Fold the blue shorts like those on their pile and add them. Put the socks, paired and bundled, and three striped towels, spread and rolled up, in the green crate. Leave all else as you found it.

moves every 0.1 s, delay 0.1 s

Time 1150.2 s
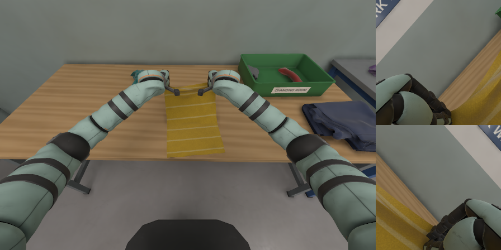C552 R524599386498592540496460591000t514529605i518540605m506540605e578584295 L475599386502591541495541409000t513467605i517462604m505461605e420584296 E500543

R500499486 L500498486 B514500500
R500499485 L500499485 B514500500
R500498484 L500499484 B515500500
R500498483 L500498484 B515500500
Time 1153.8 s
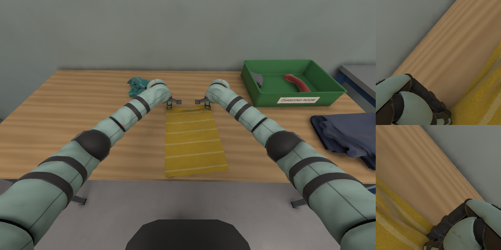C552 R523631385500600500497500600000t514529605i518540605m506540605e565585298 L475631385500600500496500400000t513466605i517461604m505461605e433584298 E500543

Li498514492
Rt501517493i499493496m498499498 Lt502484493i499506497m499500498
Rt499500498i500510500m498511500 Lt500503499i501489502m499486501
Rt499489500i500520501m499517501 Lt500516500i501482501m499479501
Rt499485501i499521500m499521501 Lt499520501i501480501m499481501
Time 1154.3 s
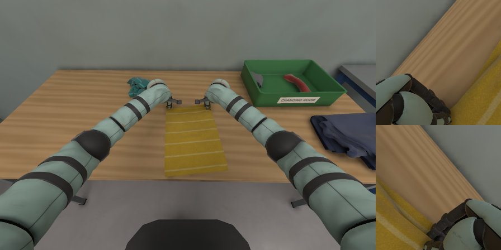C552 R523631385500600500497500600002t513530603i519544605m504545604e565585298 L475631385500600500496500400000t513466604i518456605m504455605e433584298 E500543

Ri499516500 Lt499517500i500482499m499485500
Rt500493500i499507500m499508500 Lt500508500i499491500m500494500
Rt500498500i500502500
hold
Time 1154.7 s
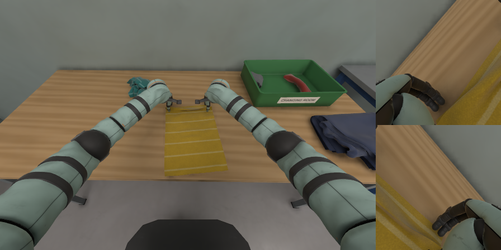C552 R523631385500600500497500600034t513516605i518563605m504563605e565585298 L475631385500600500496500400034t513484604i518437605m503437605e433584298 E500543

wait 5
R500498499 L500497498
R500495499 L500494498
R499491499 L499492499
R500490499 L500490499500499501500
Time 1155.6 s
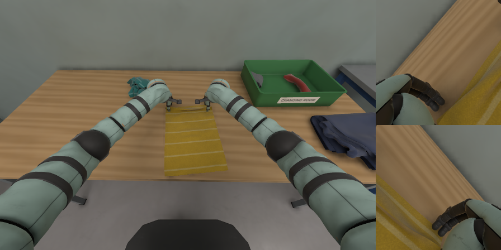C552 R523630385500600500497500600035t513516605i518563605m503563605e565585298 L475630385500600500496500400035t513485605i517437606m504437605e433584298 E500543

R500490498 L500489498
R500489498 L500490497
R500489497 L500490497
R501490496 L500490497
